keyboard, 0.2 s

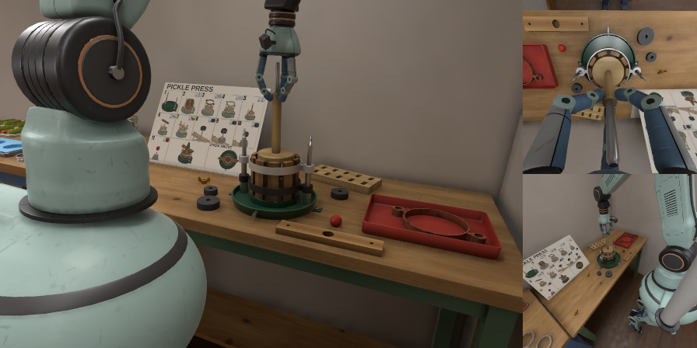R 40 88 836, -3 100 0, -59 -2 81, 16, tips 0 -17 146, 15 8 147, -13 7 146. Base. Camera 366, 1 32 95, 100 -2 0

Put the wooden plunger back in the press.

> x15
